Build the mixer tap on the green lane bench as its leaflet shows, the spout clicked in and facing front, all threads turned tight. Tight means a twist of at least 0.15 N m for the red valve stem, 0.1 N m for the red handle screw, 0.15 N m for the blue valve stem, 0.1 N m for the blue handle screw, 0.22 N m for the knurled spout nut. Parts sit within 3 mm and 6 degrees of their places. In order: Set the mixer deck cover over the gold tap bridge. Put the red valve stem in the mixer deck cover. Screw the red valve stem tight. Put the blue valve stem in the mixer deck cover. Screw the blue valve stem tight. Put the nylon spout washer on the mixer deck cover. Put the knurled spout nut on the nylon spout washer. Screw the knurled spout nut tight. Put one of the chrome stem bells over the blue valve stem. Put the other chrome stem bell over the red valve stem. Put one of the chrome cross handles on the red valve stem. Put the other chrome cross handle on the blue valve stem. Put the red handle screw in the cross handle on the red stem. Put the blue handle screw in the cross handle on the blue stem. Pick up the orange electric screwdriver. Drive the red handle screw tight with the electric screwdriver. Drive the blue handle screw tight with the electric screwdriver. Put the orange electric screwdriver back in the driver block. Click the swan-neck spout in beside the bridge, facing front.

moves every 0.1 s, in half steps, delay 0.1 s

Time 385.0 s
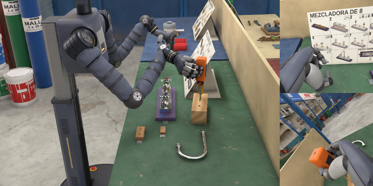C526 R558643606593522472471500404037t516522624i521573625m504573625r487574621l472573609e479669587 L529666744510586451402500479011t518471606i517434608m506456574r490460566l479461559e446681749

hold
R493498507500492500500e490508502
R483496517500482500500e476520502
R469492532500466500500
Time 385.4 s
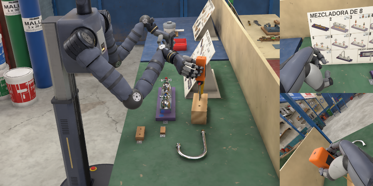C526 R557642607594523476475500403037t516522624i521573625m504573625r487574621l472573609e478669587 L529666744510586451402500479011t518471606i517434608m506456574r490460566l479461559e446681749

R462488544500452500500 L497500500
R461488554500438500500e451524458
R464488557500430500500e444524454
R472486557500426500500e454510438
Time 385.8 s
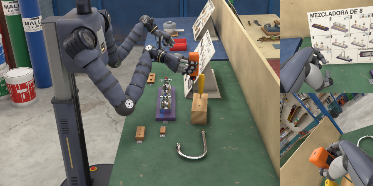C526 R550641619596523513514500401037t516522624i521573625m504573625r487574621l472573609e470674582 L528666744510586451402500479011t518471606i517434608m506456574r490460566l479461559e445681748

R481486557500426500500e472490423
R484486557500426500500e483474414
R487486557500426500500e490462412
R488484558501424499500e499448412
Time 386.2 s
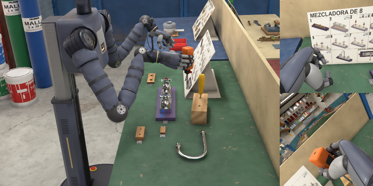C526 R545638634575523561563500422037t516522624i521573625m504573625r487574621l472573609e463674567 L529666744510586451402500479011t518471606i517434608m506457574r490460566l479461559e445681748

R489484560501424499500e510436418
R491486561500424500500e524422426
R492486562500426500500e540410439
R492488562500430500500
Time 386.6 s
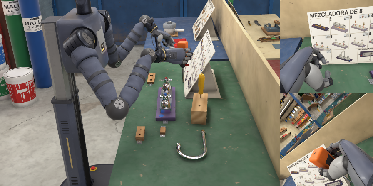C526 R541635649531523592595500468037t516522624i521573625m504573625r487574621l472573609e465661551 L528666744511586451402500479011t518471606i517434608m506457574r490460566l479461559e445681748

R490488562500436500500
R488488561500446500500
R488492558500456500500
R492496545500468500500
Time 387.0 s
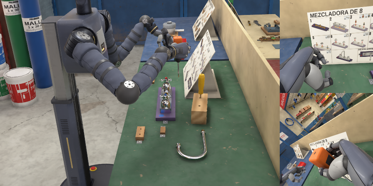C526 R536634663488522597599500512037t516522624i521573625m504573625r487574621l472573609e477640545 L529666744511586451402500479011t518471606i517434608m506456574r490460566l479461559e445681748

R496496530500480500500
R500496514499490501500
hold
hold
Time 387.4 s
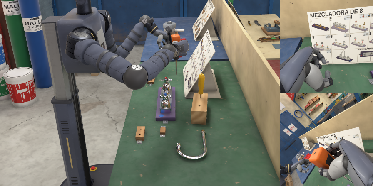C526 R535633669475522594597501525037t516522624i521573625m504573625r487574621l472573609e485626547 L529666744511586451402500479011t518471606i517434608m506456574r490460566l479461559e445681748

hold
hold
R487500504
R469504509t502532489i499481495m501492498r500498500
R448510513
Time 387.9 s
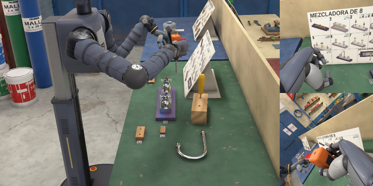C526 R534634669475523594597501525037t516522624i521573625m504573625r487574621l472573609e485626547 L529666744510586451402500479011t518471606i517434608m506457574r490460566l479461559e446681748

R438514515
R449514512
R470514507
R487510504
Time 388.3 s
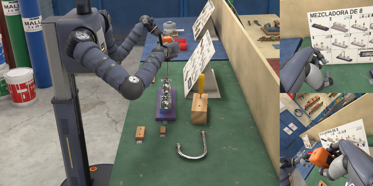C526 R523636672476523594597501525036t516522624i521573625m504573625r487574621l472573609e481638547 L528666744510586451402500479011t518471606i517434608m506457574r490460566l479461559e446681748

R494506503
hold
R499500499
hold
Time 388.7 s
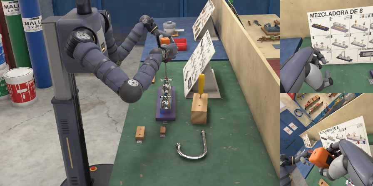C526 R522638672475523594597501525036t516522624i521573625m504573625r487574621l472573609e480641548 L529666744510586451402500479011t518471606i517434608m506457574r490460566l479461559e446681748

hold
R500502500
R500506500
R500508500
R500510500
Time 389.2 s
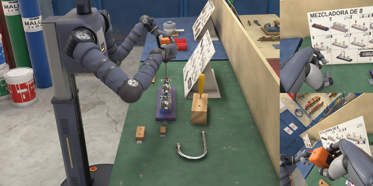C526 R522638672475522594597500525036t516522624i521573625m505573625r487574621l473573609e479641548 L528666744511586451402500479011t518471606i517434608m506457574r490460566l479461559e445681748

R500512500500500500500
hold
hold
hold
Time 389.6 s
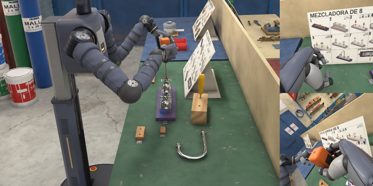C526 R522639672476522594597499525036t517522624i521573625m505574625r487574621l473572609e479641548 L528666744511586451402500479011t518471606i517434608m506457574r490460566l479461559e445681748

Rt499531489r500497500l500498500
hold
hold
hold
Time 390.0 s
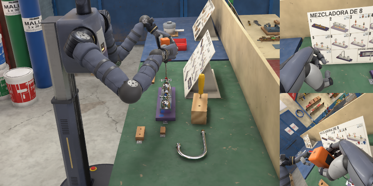C526 R522639672476522594597499525036t517522624i521573625m505573625r487574622l473572609e479641548 L528666744511586451402500479011t518471606i517434608m506456574r490460566l479461559e445681748

hold
hold
hold
hold
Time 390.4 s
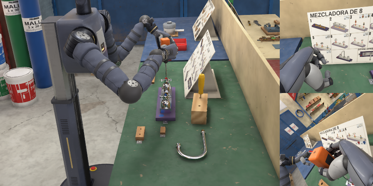C526 R522639672476522594597499525036t517522624i521573625m505573625r487573622l473572609e479641548 L528666744511586451402500479011t518471606i517434608m506457574r490460566l479461559e445681748

R500510500t498531489r500496500
hold
hold
hold
